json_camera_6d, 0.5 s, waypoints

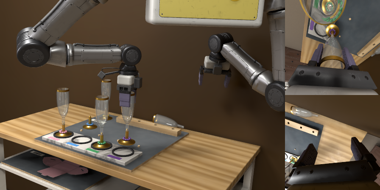R 292 -53 1392, -6 86 51, 99 9 -4, 94. L -54 24 1245, -4 97 24, 31 -21 93, 49. Base. Camera 1379, 3 -97 -23
{"right": {"position": [0.292, -0.053, 1.392], "rotation": [0.080, -0.503, 0.860, 0.995, 0.093, -0.038], "gripper": 0.094}, "left": {"position": [-0.054, 0.024, 1.245], "rotation": [-0.950, -0.110, 0.291, 0.309, -0.214, 0.927], "gripper": 0.049}, "base": [0.000, 0.000, 0.000]}

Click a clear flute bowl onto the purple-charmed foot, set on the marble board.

{"right": {"position": [0.292, -0.053, 1.392], "rotation": [0.080, -0.504, 0.860, 0.995, 0.093, -0.039], "gripper": 0.094}, "left": {"position": [-0.066, 0.044, 1.197], "rotation": [-0.947, -0.104, 0.302, 0.318, -0.208, 0.925], "gripper": 0.039}, "base": [0.000, 0.000, 0.000]}
